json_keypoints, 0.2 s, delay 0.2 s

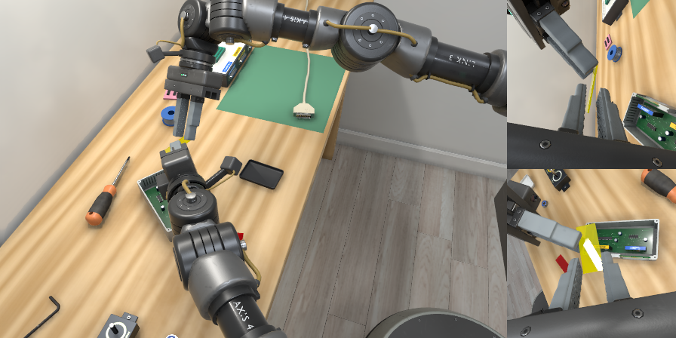R 742 -109 182, 5 65 -76, 87 -41 -29, 24. L 739 -63 174, 49 -84 -25, -26 14 -96, 14. Camera 458 441 747, 17 -64 -75, -97 -24 -1
{"right": {"points": [736.5, -186.7, 272.9, 723.3, -99.8, 188.3, 761.7, -117.8, 175.4]}, "left": {"points": [680.5, 37.7, 204.4, 734.6, -60.1, 157.6, 743.4, -64.9, 190.4]}}

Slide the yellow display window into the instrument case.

{"right": {"points": [736.3, -185.9, 273.1, 723.9, -99.4, 188.1, 760.8, -116.6, 175.8]}, "left": {"points": [683.5, 34.2, 203.4, 739.2, -64.9, 163.6, 744.5, -67.6, 183.0]}}
